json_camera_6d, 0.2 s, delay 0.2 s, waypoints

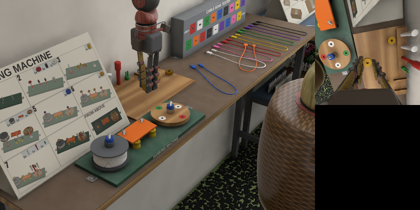R -34 -70 1469, 0 86 51, -71 -35 60, 27. Base. Camera 761, 0 -86 -51
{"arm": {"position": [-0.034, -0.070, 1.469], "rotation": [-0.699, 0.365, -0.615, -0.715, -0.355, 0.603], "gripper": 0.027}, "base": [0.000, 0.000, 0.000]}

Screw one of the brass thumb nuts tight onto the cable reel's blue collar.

{"arm": {"position": [-0.045, -0.072, 1.421], "rotation": [-0.699, 0.363, -0.615, -0.715, -0.357, 0.602], "gripper": 0.001}, "base": [0.000, 0.000, 0.001]}
